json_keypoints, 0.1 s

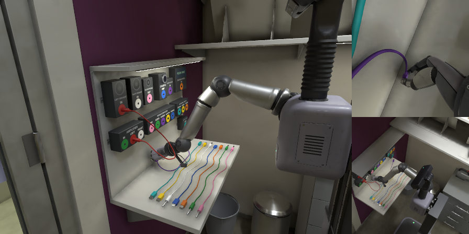R 647 -114 34, 54 -57 -62, 73 68 0, 6, tips 13 26 105, 13 53 106, 6 37 55, -8 35 50. Base. Camera 143 675 534, 42 -86 -30, -90 -43 -4
{"arm": {"points": [582.3, -45.2, 108.2, 637.7, -122.9, 34.2, 656.7, -105.1, 34.3], "thumb": [12.6, 26.0, 104.9], "index": [13.4, 52.6, 106.0], "middle": [5.5, 36.8, 55.4], "ring": [-8.2, 34.9, 49.6]}, "base": [0.0, 0.0, 0.000]}

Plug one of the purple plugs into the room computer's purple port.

{"arm": {"points": [575.1, -46.5, 119.3, 633.9, -121.1, 45.2, 648.2, -107.1, 45.3], "thumb": [13.6, 34.0, 102.9], "index": [14.4, 44.6, 104.0], "middle": [5.5, 36.8, 55.6], "ring": [-8.2, 35.1, 49.6]}, "base": [0.2, 0.1, 0.001]}
